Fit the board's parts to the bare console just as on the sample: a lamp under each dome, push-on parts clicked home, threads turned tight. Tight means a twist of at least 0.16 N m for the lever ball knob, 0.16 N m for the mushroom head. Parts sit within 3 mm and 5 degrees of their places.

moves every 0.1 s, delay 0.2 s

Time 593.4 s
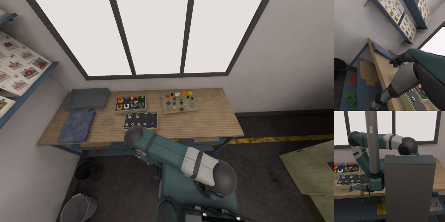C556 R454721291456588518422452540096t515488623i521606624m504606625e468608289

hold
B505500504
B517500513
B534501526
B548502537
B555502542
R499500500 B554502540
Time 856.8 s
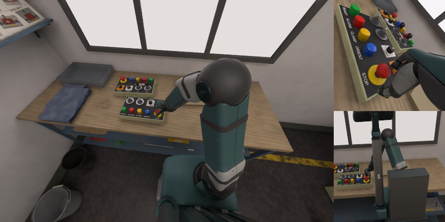C556 R488661359500600500456500590030t515516625i514578625m506544574e527536290

R488500499500497500500i501501500
R489499488501496500500t503505500i500503500
R485500490501496500500t506506500
R482501496500496500500t507507500
R483500498500497501500t507509500
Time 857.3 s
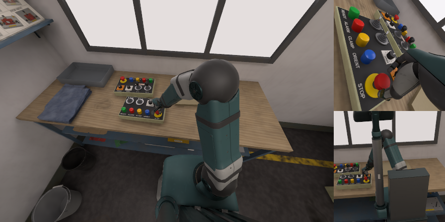C556 R482661362500600500452500588034t510511625i515576626m506544574e524538292

R498500484t505512499
R513500470t502512499
R517500479500501500500t500504499
R512500500500502500500t498498500
R512501512499504500500t497496501
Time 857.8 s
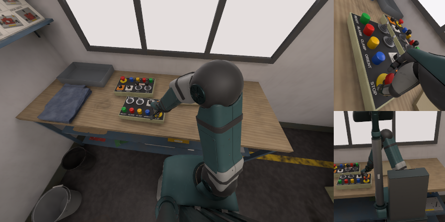C556 R481661353500600500449499586025t518521624i515578626m506544574e524536288

R517500511499505500500t498496501i499496500
R521500505500505500500i499495499
R518501503500504500500i499492499
R504501517i500490499
R488500530i500490499
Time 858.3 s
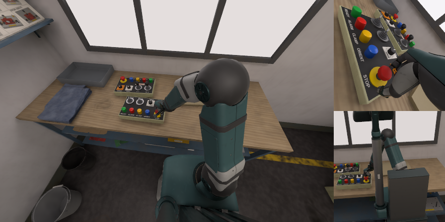C556 R489661357499600500456499590032t516516625i514582625m506544574e527535288

R484501521500498499500i500497500
R488501499500497500500i500502501
R488499489501496500500t502506500
R485500490500496500500t505507499
R482500496500497500500t506508500
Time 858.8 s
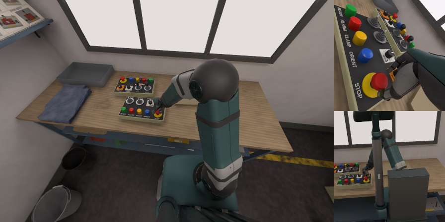C556 R483661362500600500453500588034t511511625i515577626m506544574e524538292

R484500497500497501500t507510500
R498500484t505512499
R513500470t502512499
R517499479500501500500t500504500
R512499500500502500500t498497501
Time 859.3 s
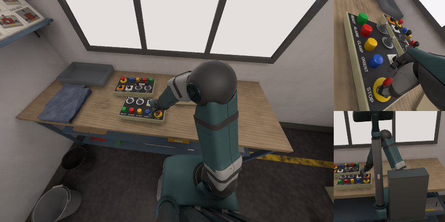C556 R481661354500600500449500586025t518520624i515577626m506544574e524536288

R512501512500504500500
R517501511500505500500t498496500i499496499
R521500505499505500500i499495499
R518501503499504500500i499492499
R504501517i499490499
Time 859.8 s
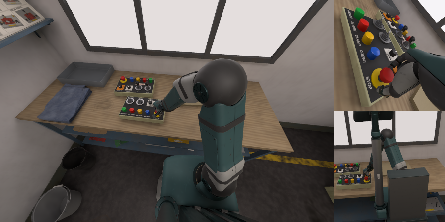C556 R487661357500600500454499589032t516517625i515584626m506544574e527536288

R489500531i500490499
R485500521500499500500i501496500
R488500499500497500500i501501501
R488499488501496500500t502506500i500503501
R484500490500496500500t505506500
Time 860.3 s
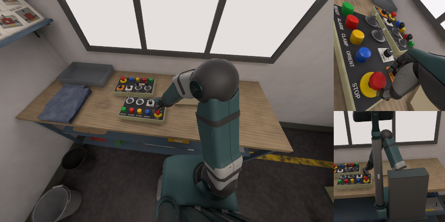C556 R484661363500600500455500589033t511512624i515575625m506544574e525538292

R482500496500496500500t507507500
R484500500t508509500
R501500498501501501500t506512500
R518500494500503501500t503512499
R519499494500503500500t500511499
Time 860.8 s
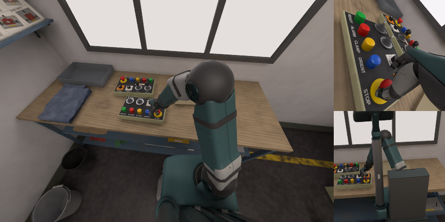C556 R479661360500600500450500587033t518513625i515577626m506544574e523538292

hold
Rt497503500
Rt497501500
Rt497500500i500494500
Rt497498500
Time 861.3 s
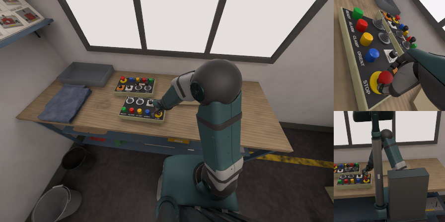C556 R484661359500600500453500588024t518521624i515577626m506544574e525537290

R500500500t498498500i500494500
Ri500494499
Rt499504500i500495499
Rt500508499i501492498m500500498
Rt500511498i501489497m501500497
Ri501489498
Rm500500497
Rm500500497
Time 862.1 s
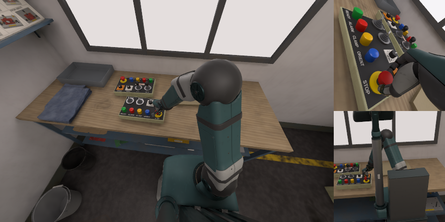C556 R484661359500600500453500588021t515521624i515571625m506544571e525537290

Ri502488498m500500497
Rm500500497
hold
Ri501489498m500500497
hold
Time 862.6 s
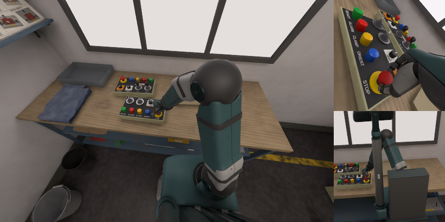C556 R484661359500600500453500588021t515521624i516571626m506544566e525537290

Rm500500497
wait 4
Rt501505499i501495499m500500501
Rt500496500i500504500m500500502
Rt498495500i502505500m500500503
Rt491497500i508502500m500500503
Rt485502500i515498500m500500503
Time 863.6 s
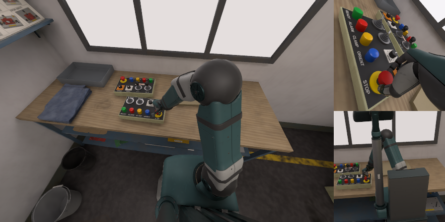C556 R484661359500600500453500588025t515519624i516575626m506544565e525537290

Rt482507500i517493500
Rt487509500i512492500m500500502
Rt496510500i503490499
Rt505512499i496488498
Rt509513499i493487497m500500501
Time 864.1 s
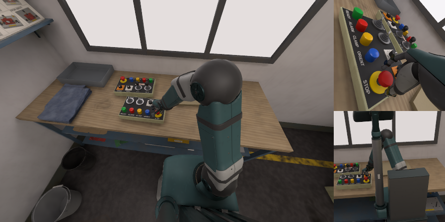C556 R484661359500600500453500588017t495524624i535568626m506544568e525537290

Rt510508500i494491498
Rt510507500i493492498
Rt511507500i492493498
Rt513506499i491493497
Rt515507498i491493497
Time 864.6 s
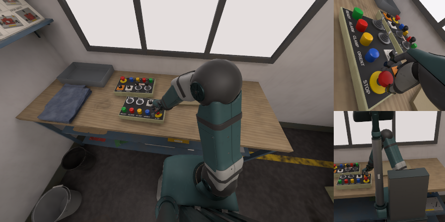C556 R483661359500600500452500588012t498528624i530565626m506544569e525537290

Rt517508498i491493497m500500501
Rt517509498i491492497
Rt517510498i492491498
Rt515511498
Rt511498500i496502500
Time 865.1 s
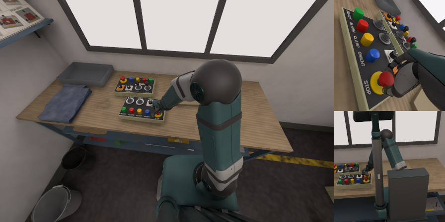C556 R483661358500600500452500588019t506523624i520570625m506544570e525537290

Rt509495500i497505500
Ri498505500
Rt496497500i504503500
Rt487501500i513499500
Rt480505500i518494500
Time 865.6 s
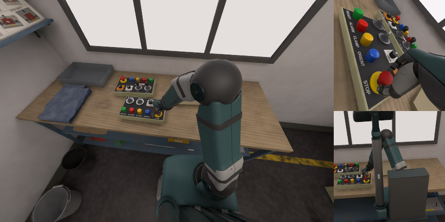C556 R483661359500600500452500588027t516518624i515576626m506544570e525537290

Rt482508500i517492500
Rt491509500i508491499
Rt502512500i499489499
Rt508513500i493487498
Rt510509500
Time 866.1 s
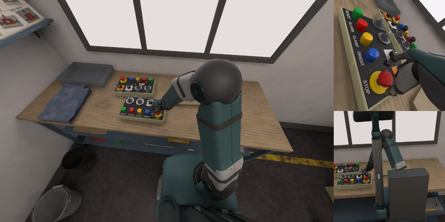C556 R484661359500600500453500588012t496527624i534565625m506544570e525537290

Rt510507500i494492498
Rt511507499i493492497
Rt512506499i492493497
Rt514506499i491493497
Rt516507498i490494497
Rt518508498i491493497
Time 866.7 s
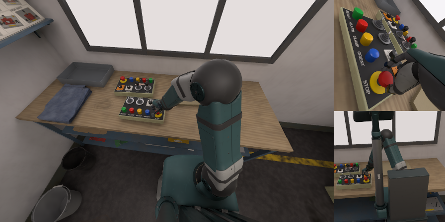C556 R483661358500600500452500588012t498527623i529565625m506544570e525537290

Rt518509499i491492498
Rt519510499i493491498
Rt510511498
Rt506505499i497496499
Rt504497500i497504500
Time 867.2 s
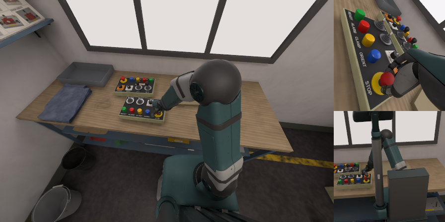C556 R483661358500600500452500588018t514523624i518569626m506544570e525537290

Rt503494500i496507500
hold
Ri499503500
Rt499498500i501501500
Rt498499500
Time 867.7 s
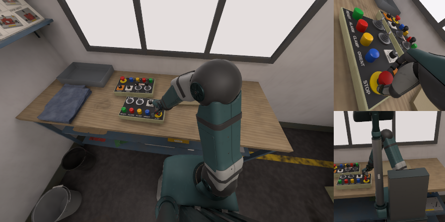C556 R483661359500600500452500588026t517518624i514575626m506544570e525537290

Rt500501500i499500500
Rt499500500i500501500m500500503
Rm500500504
Rt499499501i501501500m500500502
R503494502t499495501i501504500m500500502
R507486504500502500500
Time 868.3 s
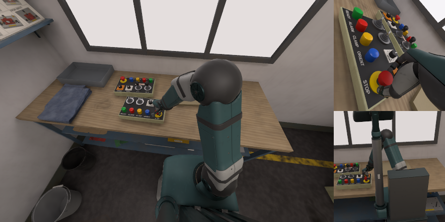C556 R484661359500600500453500588029t516517624i515577626m506544573e525537290

R517484510500505500500
R529489518500508500500
R542494527500511500500
R552498532500513500500
R558500534500515500500
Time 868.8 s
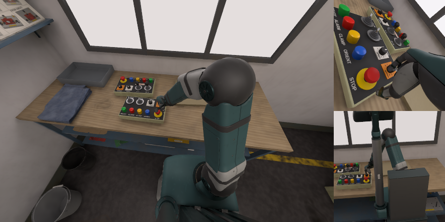C556 R492656364500600500460500592035t515513625i515581626m506544574e529535288

R559501536501515500500
R560501537501514500500
R561500536500513499500
R561500536500513499500
R561500536500513500500
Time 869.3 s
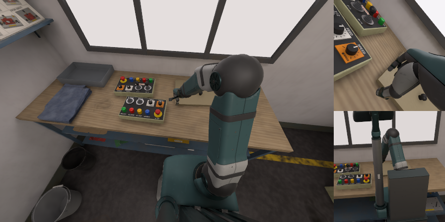C556 R523656383500600500487500599035t515512625i515581626m506544574e539538296

R561501536501512500500
R560501536501511499500
R560501535501511499500
R560501535500511500500
R555502532500509500500
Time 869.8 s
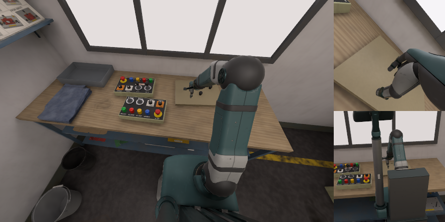C556 R553656401500600500508500600035t515512625i515581626m506544574e549545307

R547505527501507499500
R534510519501505499500
R521515512
R511513505
R505507502501501500500
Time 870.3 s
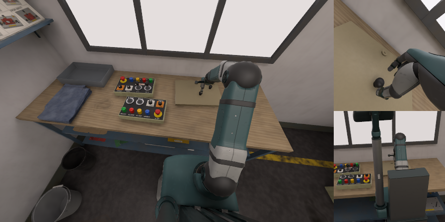C556 R572659413500600500519500598035t515512625i515581626m506544574e557553314

hold
R500500500500500500500
hold
Rt500504500i500498500
R500506499t500506500i500495500
R500516499
R500521500t500505500i500495500
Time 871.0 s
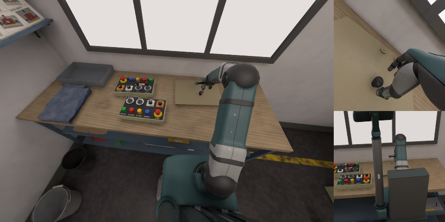C556 R574662414500600500520500598033t515514625i515580626m506544574e558556317

R500520501t500505500i500494500
R500514500t500505500i500494500
R500509499t500506500i500494500
Rt500506500i500494500
Rt500506499i500494499
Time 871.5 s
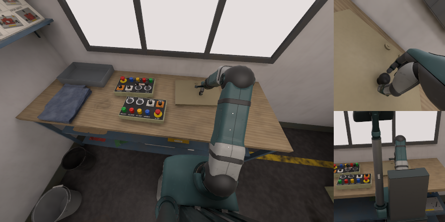C556 R574670414500600500520500598022t515521625i515572626m506544574e559560320

R500500500t500506499i500494499
hold
Rt500510498i501490498m500500497
Rt501515496i502485496
Rt501516496m500500497
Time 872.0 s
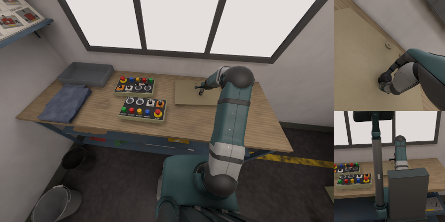C556 R574671414500600500520500598014t515526625i515567626m506544574e559560320

Ri502485496m500500497
Rm500500497
Rt502516496m500500497
Rm500500497
R497494499
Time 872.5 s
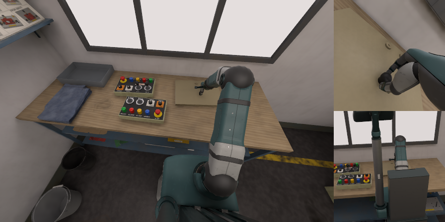C556 R574671414500600500520500598013t515527625i515566626m507544569e559560320

R492486498500499500500m500500497
R480481497500496500500
R466483495500494500500m500500497
R451486492500492500500
R440488489500490500500
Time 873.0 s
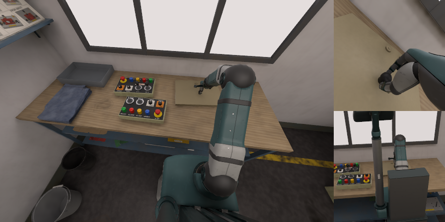C556 R570667413500600500518500598013t515527625i515566626m507544565e557557318

R434489488500488500500m500501499
R432490489500488500500
R432490489500488500500
R431490488499488500500
R431489488499487500500
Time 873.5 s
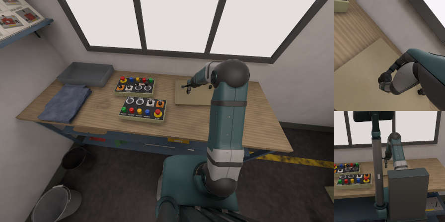C556 R541660408500600501500499600013t515527625i515566626m507545563e545550313

R431489488500488500500
R431489488500488501500
R431489488500488501500
R431490488500488500500
R431490488500488500500
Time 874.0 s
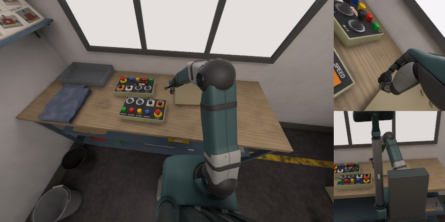C556 R503654402500600500475500597013t515527625i515566626m507545563e530547307

R431490488500488500500
R431489487500488500500
R431490487500489501500
R431490487500489501500
R432490488500489501500
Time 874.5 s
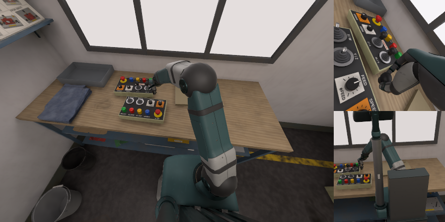C556 R469649396501600500455500589013t515527625i515566626m507545563e517550306

R432489488500490500500
R438492488500491501500
R446496489500492501500
R461504492500494501500
R475511495
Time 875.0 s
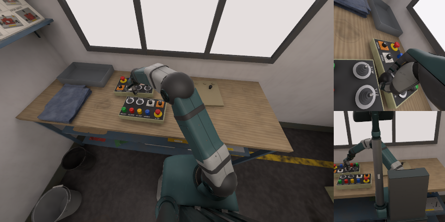C556 R438644392500600500441500580013t515527625i515566626m507545563e506556306

R488512497500498501500
hold
hold
hold
R501503501500501501500t501516495i503484495
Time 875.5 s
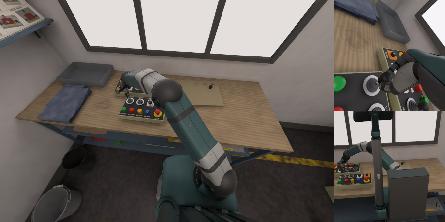C556 R426648389500600500436500577013t515527625i515566626m507545563e500562307

R501506503499503502500
R501508502
R500509501
R500509500
R500507500
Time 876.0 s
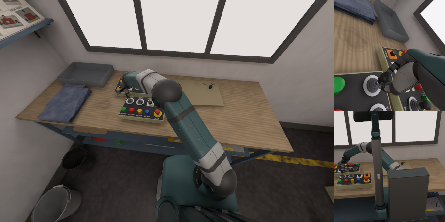C556 R427650390498600499438499579013t515527624i516566625m507545563e500563307

hold
R500502500
hold
hold
R500501487500497499500t501508498i501493498
R500500477501495498500t500499500i500499500
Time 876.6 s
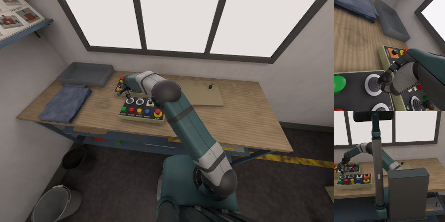C556 R426653390498600500438499579014t515526624i516565625m507545563e499564308

R503500486t501495501i501499500
R508500503500501499500t500491501i501496499
R516500510499503500500t500493500i501495498m500499503
R519500510499504500500m500499506
R505500517i499493498
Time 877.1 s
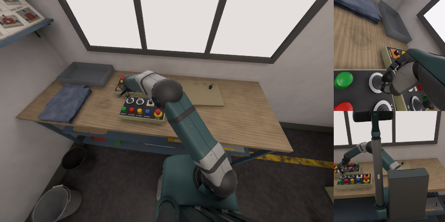C556 R429652387500600501436499577023t515523624i516577626m507545564e501561306

R486500525i500491498m499500506
R481501513500498500500i500496500m499500506
R486501494500497500500t501500500i500501501
R485499486501497500500t503505500m500500502
R482500488500497500500t506506500m500500501
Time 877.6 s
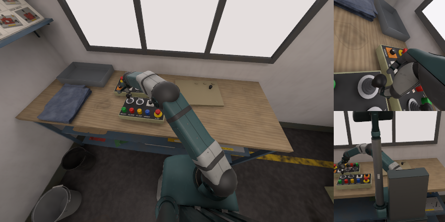C556 R425653393500600500437500577025t510517624i515571625m506543573e498567309

R497500482t507508500
R515500475t506511500
R521498487501501501500t502504500
R515499506500502500500t499500500
R516502514499503500500t498498500
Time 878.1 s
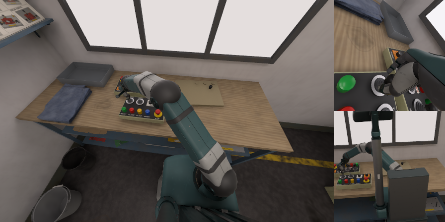C556 R426652385499600501435499576020t518524624i516575626m506543574e499561306

R520501513500504500500t498498500
R506500519i499494499
R486500525i499491499
R481502513499499499500i500496500
R487501494500498500500i500499500
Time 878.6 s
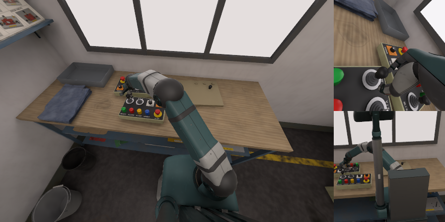C556 R428652394500600500438499578021t516522624i515572625m506543574e500566310

R485499487501497501500i500501500
R482500488500497500500t505505500
R496500482500498500500t507508499
R515500475t505511499
R521498487500501501500t502504499
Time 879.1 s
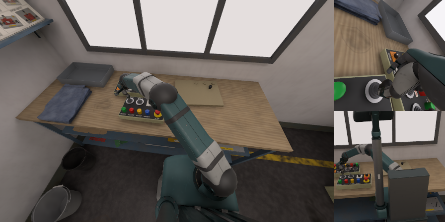C556 R422653390500600500434500576027t514516625i515572625m506543574e497568309

R516499507500503500500t499500500
R516502515499503500500t498498501
R520501513499503500500i499495500
R506500518500502500500t499499500
R486501525i500492499
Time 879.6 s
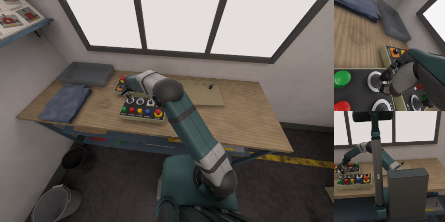C556 R430653388500600501437499577024t516522624i515578626m506543574e501561306

R480502513500499500500
R486501494500498500500i500500499
R485499486500497500500t503504500i500501500
R482500488500497500500t506505500
R496500482t507508500i500501501
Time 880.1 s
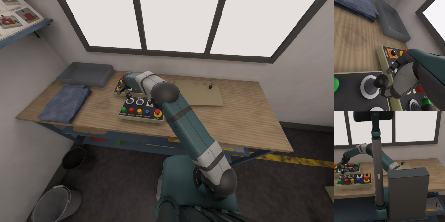C556 R423653391500600500436500576027t510516624i515571625m506543574e497567309

R515500475t506510499
R521498487500501500500t502504500
R516499507500502500500t499500500
R516501515500503500500t498498500i499497499
R520501513500504500500
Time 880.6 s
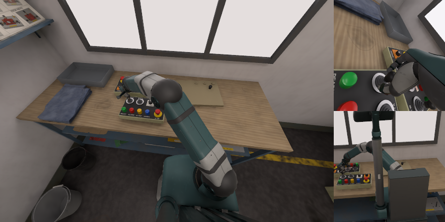C556 R427653385500600500435500576021t517523624i516576626m506543574e500561306

R506500518i499493499
R485500525i500491499
R480501514500499500500i500496499
R486501494500498500500i501500500
R486499486500497500500i500502500
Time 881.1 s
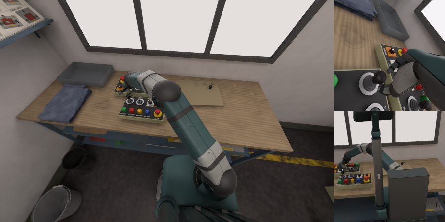C556 R427653394500600500438500578023t514519624i515571625m506543574e500566309

R482500488500497500500t505506500
R496501482t506508500
R515500475t505511500
R521498487500501500500t502504500
R516499507500502500500t499500500
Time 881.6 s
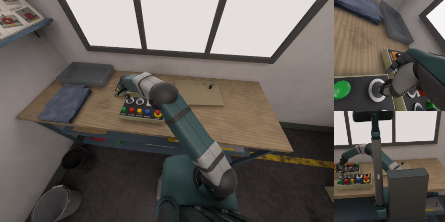C556 R425653385500600500435500576021t516522624i515573625m506543574e499562306

R516502515500503500500t498498500i499497500
R520501513500504500500i499495500
R506500518i499493500
R485501525t500499500i500491499
R480502513500499500500i500497500
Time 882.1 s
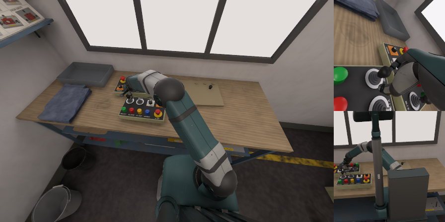C556 R431653389499600501438499578023t515522624i515576626m506543574e501561307

R486501494500498500500i500501500
R485498486500497500500
R482500488500497500500t506505500
R496500482t506508500
R516500475t505510499
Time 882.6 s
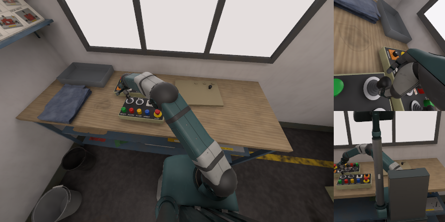C556 R422653390500600500435500576028t513514625i515572626m506543574e497568309

R521498487t501504500
R516499507500502500500t499500500
R516501515500504500500t498498500
R520501511i499495499
R506500506i499493499
